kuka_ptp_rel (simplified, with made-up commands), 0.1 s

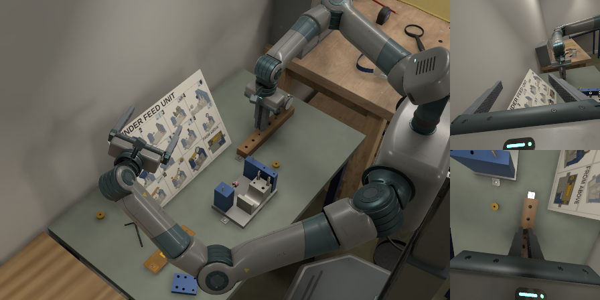R joints 97 32 -101 113 -88 80 0, 544 -115 93, 0 0 -100, 99 -17 0, 12. L joints 59 40 -9 79 -66 87 -57, 697 285 393, 24 -96 -17, -95 -20 -23, 128. Torso joints 733. Camera 72 1131 1487, 28 -59 -76, -88 -48 4

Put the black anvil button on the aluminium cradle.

R: PTP_REL {A1 0.64, A2 -2.42, A3 0.80, A4 0.11, A5 0.96, A6 0.36, A7 2.48}
R: GRIP(0.0)
